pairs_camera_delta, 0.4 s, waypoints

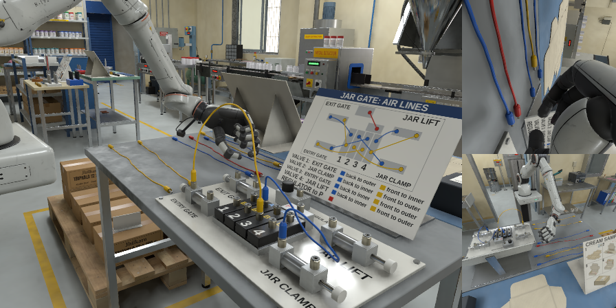R 48 10 1103, 42 75 -51, 85 -13 51, 11, tips 24 44 154, 25 90 157, 9 62 105, -14 57 94, -31 55 85. Base. Camera 390, 2 -96 -29

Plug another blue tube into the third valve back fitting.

position x=+4 y=+14 z=+12 rotation rx=+0.8 ry=-0.6 rz=-0.4 grip=+1 thumb thumb_x=+0 thumb_y=+0 thumb_z=+0 index index_x=+0 index_y=+0 index_z=+0 middle middle_x=+0 middle_y=+0 middle_z=+0 ring ring_x=+0 ring_y=+1 ring_z=-1 little little_x=+1 little_y=+1 little_z=-1 | base forward=+0 left=+0 turn_left=+0.0
